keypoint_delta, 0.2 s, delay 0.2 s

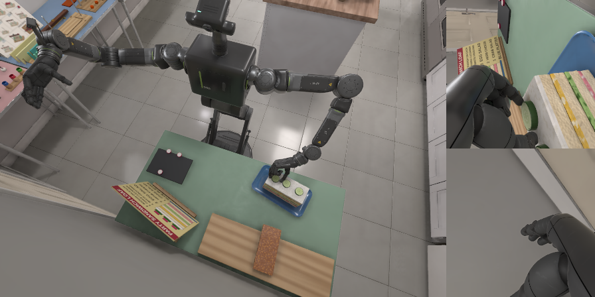R -560 519 445, 66 18 -73, -73 -5 -68, 96, tips 15 -12 123, 21 106 124, 4 106 125, -13 107 122, -28 104 102. L 244 1033 312, -27 71 -65, 92 0 -38, 25, tips 15 -19 124, 15 -74 125, 7 -43 73, -9 -40 65, -21 -40 59. Base. Camera 1993, -2 91 42, 100 2 0

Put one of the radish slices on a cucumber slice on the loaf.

R500500500500500500500500500 L499496500502500499494500503t500502500i500498500m500500500r500500500l500500501 B500500500
